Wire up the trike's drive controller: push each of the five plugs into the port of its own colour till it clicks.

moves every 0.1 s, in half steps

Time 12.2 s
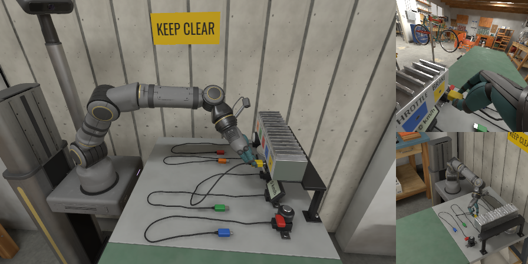C530 R539592367558581495492499400005t513527604i513552605m506538553e433558393

R504500505501504504500
hold
hold
hold
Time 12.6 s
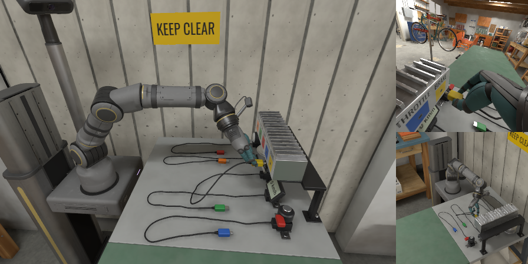C530 R540592368556582494491499400005t513527604i513552605m506538553e435559393

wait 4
R506500498
R512500499
R516500498
R519500498499502498500
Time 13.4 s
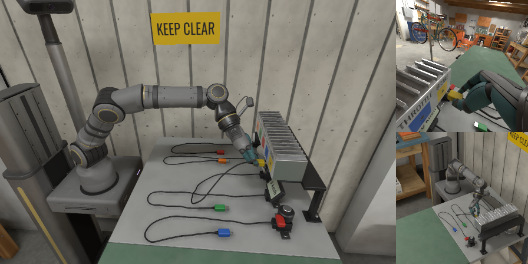C530 R541592368556582494491499400005t513527604i513552605m506538553e436560393

R515500496498502484500
R510502500497502470500
R503504500496502455500
R501504502495502451500
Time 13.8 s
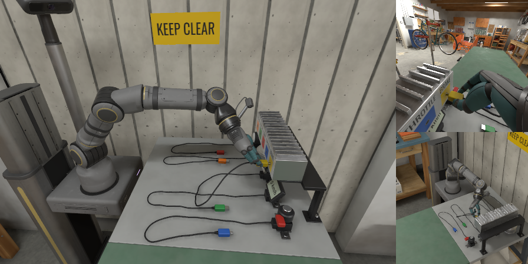C530 R543592367566575492489499401005t512527604i513553605m506538553e435558394

R500506500496502448500
R501508502497500452500
R501506502498500464500
hold
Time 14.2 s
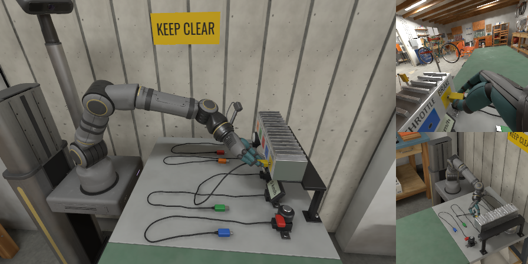C530 R543592367582556490488499401005t511527604i513553605m506538553e429554396

R501502502
hold
hold
hold
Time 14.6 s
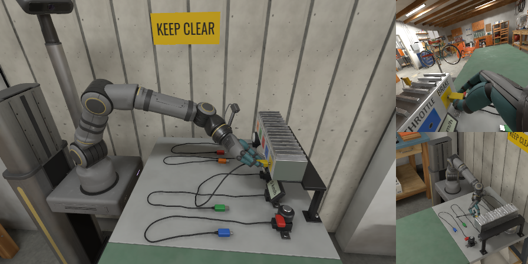C530 R543593367585552490488500401005t511527604i513553605m506538553e429554396

hold
hold
Rt504512496
Rt505520493i504481493
Rt506529486i506472486
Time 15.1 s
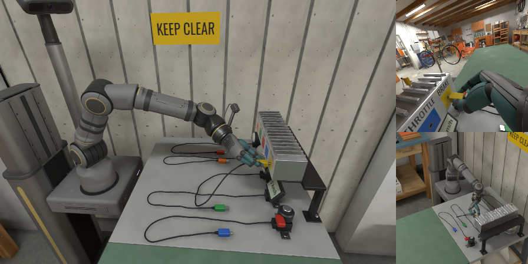C530 R543593367585552490488500401005t512527604i513553605m506538553e429554396

Rt505530485i505471485
Ri503470484
hold
hold
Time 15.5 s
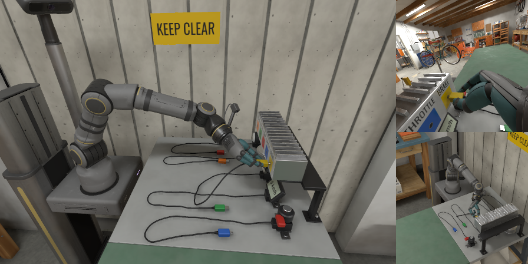C530 R543593367585552490488500401004t513529604i513553605m506538553e429554396

hold
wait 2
R506500501
R507500502
R510500503500502500500
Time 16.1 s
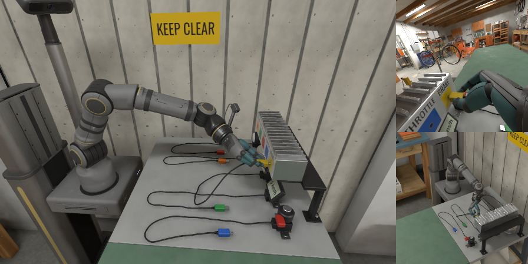C530 R543593367585552490488500401004t513529604i513553605m506538553e429554396

R512500503500504500500
R517500502500506500500
R520500503500506500500
R521502502500506500500
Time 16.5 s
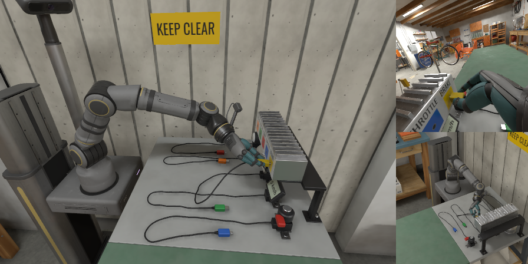C530 R544592368584552487485500401003t513529604i513553605m506538553e431555396

R522502503
R521502502500504500500
R520502503500504500500
hold
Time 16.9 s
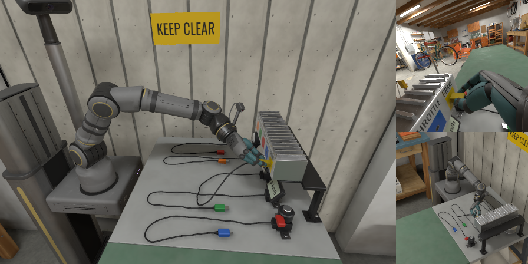C530 R545592367584552485482500402003t511529603i513553605m506538553e433557396

hold
hold
hold
hold
R507504500500492500500
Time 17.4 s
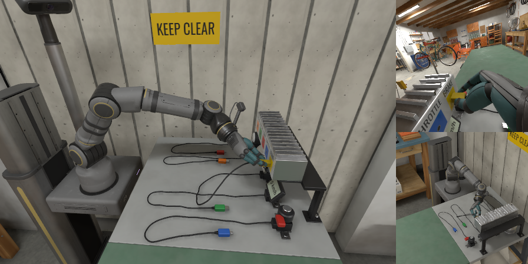C530 R546592368584552484481500402003t510530603i513554605m506538553e434557396

R499504498500488500500
R496504498500486500500
R493502498500488500500t506528486
hold
